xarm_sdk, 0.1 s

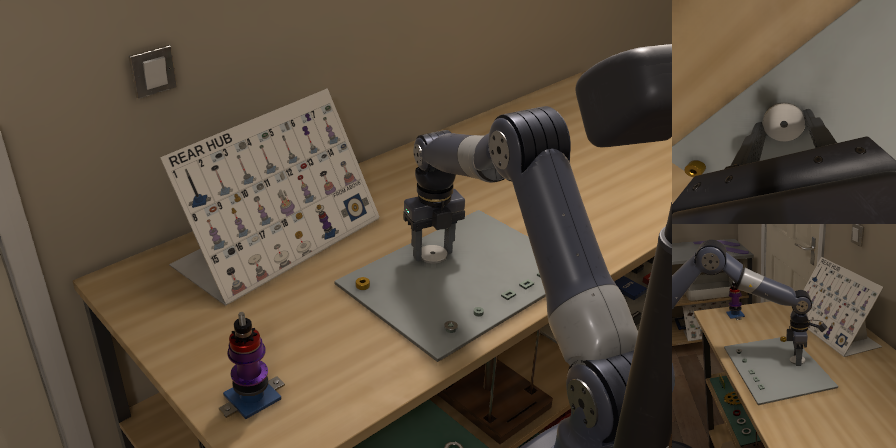R 608 -171 23, 0 0 -100, -30 -95 0, 57. Base. Camera -348 741 938, 69 -49 -54, -60 -80 -4
arm.set_servo_cartesian([607.9, -170.8, 23.3, -179.9, 0.2, -17.5])
arm.set_gripper_position(438)
base.move(0.0, 0.0, 0.0)

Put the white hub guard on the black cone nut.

arm.set_servo_cartesian([608.4, -171.7, 33.3, -179.9, 0.1, -17.5])
arm.set_gripper_position(365)
base.move(0.0, -0.1, 0.0)
